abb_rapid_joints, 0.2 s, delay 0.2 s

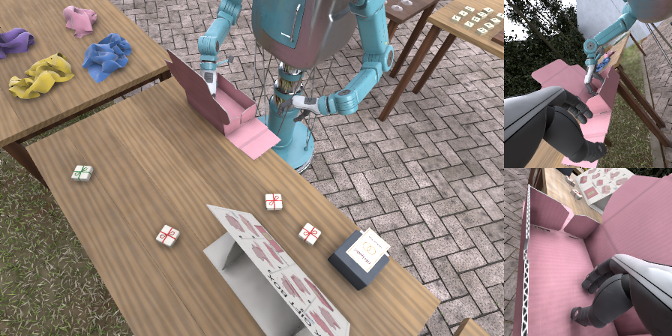R joints 18 12 -37 95 23 -61 -9, 429 -42 797, 0 0 -100, 70 71 0, 37, tips 16 20 125, 22 72 125, 4 73 125. L joints -26 16 23 119 82 -73 -72, 279 248 865, 20 -35 -91, -54 74 -40, 47, tips 15 -16 124, 21 -78 126, 4 -77 125. Torso joints 367. Base. Camera 920 717 1669, -39 -39 -83, -75 65 4
T_ROB_R: MoveAbsJ [17.8,12.3,-36.5,94.6,23.4,-61.2,-9.4], vmax, fine, tool0;
T_ROB_R: g_MoveTo 36.8;
T_ROB_R: Set_thumb [15.6,20.4,124.6];
T_ROB_R: Set_index [21.6,71.6,125.3];
T_ROB_R: Set_middle [4.3,72.8,125.2];
T_ROB_L: MoveAbsJ [-25.9,15.7,23.4,118.9,82.3,-72.9,-72.2], vmax, fine, tool0;
T_ROB_L: g_MoveTo 46.7;
T_ROB_L: Set_thumb [14.8,-16.0,124.3];
T_ROB_L: Set_index [20.8,-77.9,125.8];
T_ROB_L: Set_middle [4.2,-77.4,125.3];
Set_torso [367.4];
Set_base [0.0,0.0,0.0];

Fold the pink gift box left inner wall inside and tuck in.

T_ROB_R: MoveAbsJ [17.2,12.4,-36.8,92.5,23.7,-58.6,-10.5], vmax, fine, tool0;
T_ROB_R: g_MoveTo 21.5;
T_ROB_R: Set_thumb [14.5,31.0,123.5];
T_ROB_R: Set_index [20.6,71.6,125.3];
T_ROB_R: Set_middle [4.3,72.7,125.3];
T_ROB_L: MoveAbsJ [-26.1,12.7,25.3,98.7,97.6,-69.6,-98.3], vmax, fine, tool0;
T_ROB_L: g_MoveTo 46.8;
T_ROB_L: Set_thumb [14.9,-15.4,124.3];
T_ROB_L: Set_index [20.8,-77.9,125.7];
T_ROB_L: Set_middle [4.2,-77.5,125.3];
Set_torso [366.5];
Set_base [-0.1,0.0,0.0];
